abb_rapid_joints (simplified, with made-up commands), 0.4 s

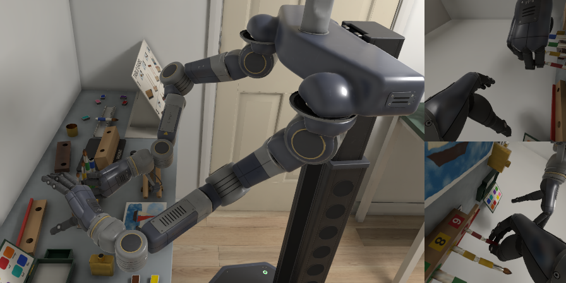R joints 29 62 -116 89 -36 -51 29, 596 -32 119, 93 -28 -22, 29 96 -1, 5, tips 14 37 124, 23 56 125, 6 57 126, -10 43 56, -22 42 51. L joints -40 39 81 76 62 -79 -135, 632 103 179, 88 -32 -34, -3 69 -72, 96, tips 15 12 123, 21 -106 124, 4 -106 125, -13 -107 122, -28 -104 102. Torso joints 606. Base. Camera 410 777 788, -17 -82 -54, -98 16 7
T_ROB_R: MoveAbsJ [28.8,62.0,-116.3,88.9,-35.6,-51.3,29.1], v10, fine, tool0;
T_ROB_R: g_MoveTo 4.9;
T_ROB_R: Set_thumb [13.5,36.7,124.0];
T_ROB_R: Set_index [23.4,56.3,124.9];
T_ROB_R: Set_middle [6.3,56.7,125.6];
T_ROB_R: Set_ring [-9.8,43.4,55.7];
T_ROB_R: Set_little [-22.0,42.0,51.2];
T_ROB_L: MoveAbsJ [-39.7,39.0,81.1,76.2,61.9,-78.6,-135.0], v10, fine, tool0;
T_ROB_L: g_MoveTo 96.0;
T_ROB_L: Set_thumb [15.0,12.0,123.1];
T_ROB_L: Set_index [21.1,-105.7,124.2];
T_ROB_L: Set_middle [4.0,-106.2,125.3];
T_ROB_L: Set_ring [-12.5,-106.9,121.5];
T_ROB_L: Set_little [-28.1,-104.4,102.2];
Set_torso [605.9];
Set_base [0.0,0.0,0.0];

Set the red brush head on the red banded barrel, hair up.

T_ROB_R: MoveAbsJ [28.9,62.1,-117.3,87.8,-36.4,-50.7,31.0], v20, fine, tool0;
T_ROB_R: g_MoveTo 0.0;
T_ROB_R: Set_thumb [19.4,60.7,114.0];
T_ROB_R: Set_index [21.4,45.3,120.9];
T_ROB_R: Set_middle [5.3,42.7,118.6];
T_ROB_R: Set_ring [-9.9,42.8,55.6];
T_ROB_R: Set_little [-21.5,41.6,51.1];
T_ROB_L: MoveAbsJ [-39.6,39.1,81.0,76.0,61.7,-78.6,-135.0], v10, fine, tool0;
T_ROB_L: Set_index [21.1,-105.6,124.2];
